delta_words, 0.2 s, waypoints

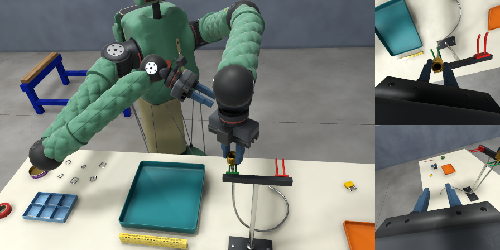R 29 536 776, 85 44 -30, -30 -7 -95, 40. L 67 540 523, 0 100 1, 78 0 -63, 27. Camera 930, -6 63 77, 100 9 0

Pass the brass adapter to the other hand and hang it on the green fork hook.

R right 0 L down 11 near 1 tipaway 0 close 27
